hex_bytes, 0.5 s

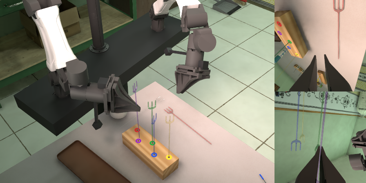R -24 679 680, 98 4 -18, 18 3 98, 2. L 125 739 826, -13 84 -53, 74 44 51, 15. Camera 874, -2 67 74, 100 3 0

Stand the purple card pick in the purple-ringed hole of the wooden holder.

84E8047F37F98467EEFFF800800800800800800CC4
